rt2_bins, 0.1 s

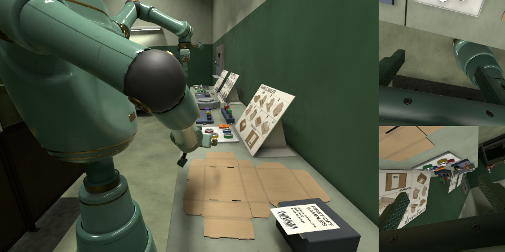R 372 60 125, 19 89 -41, -96 26 11, 110. L 315 446 344, 1 0 -100, 0 -100 0, 110. Base. Camera 357 -667 419, -3 95 -31, 100 2 -3

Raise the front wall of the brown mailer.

0 118 119 128 148 153 109 0 128 128 128 128 128 128 0 128 128 128
